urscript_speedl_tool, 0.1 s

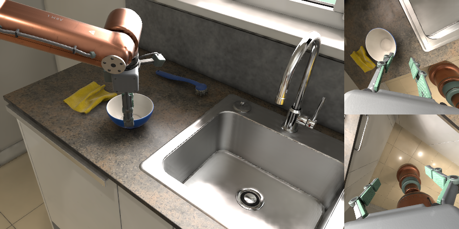R 66 431 18, 0 100 0, 9 0 -100, 138. L -99 533 707, -2 97 24, 8 25 -97, 55. Camera 1580, 2 61 79, 100 -4 0

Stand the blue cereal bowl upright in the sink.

speedl(in_tool([0.000, 0.000, 0.000, 0.00, 0.00, 0.00]), a=5) # right
rq_move(0) # right
speedl(in_tool([0.004, -0.026, 0.109, 0.05, -0.03, 0.06]), a=5) # left
rq_move(162) # left
